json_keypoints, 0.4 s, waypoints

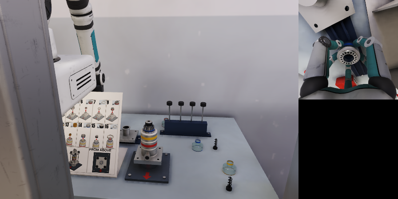R 571 48 36, 0 0 -100, -21 98 0, 50, tips 0 -32 145, 32 -11 146, 20 28 146, -20 27 146, -31 -10 146. Base. Camera -326 -287 520, 94 11 -34, 11 -99 -1
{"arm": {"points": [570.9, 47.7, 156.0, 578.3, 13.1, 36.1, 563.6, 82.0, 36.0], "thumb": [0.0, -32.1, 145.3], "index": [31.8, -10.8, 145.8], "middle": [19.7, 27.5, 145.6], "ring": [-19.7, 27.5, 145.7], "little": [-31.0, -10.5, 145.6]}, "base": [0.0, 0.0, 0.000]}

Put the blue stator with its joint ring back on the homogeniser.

{"arm": {"points": [572.7, 28.5, 223.9, 578.5, 0.9, 104.0, 566.8, 55.7, 103.9], "thumb": [0.0, -13.7, 136.6], "index": [3.8, -0.8, 131.8], "middle": [2.8, 3.7, 130.8], "ring": [-2.3, 3.6, 130.9], "little": [-4.4, -0.7, 131.0]}}
